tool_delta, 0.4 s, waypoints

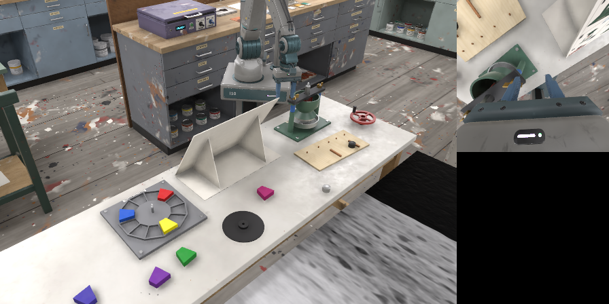R 243 744 1470, 0 100 -1, -98 -1 -18, 52. Base. Camera 952, 0 58 82, 100 0 0

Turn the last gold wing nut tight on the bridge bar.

R475489500499500473499 B500500500
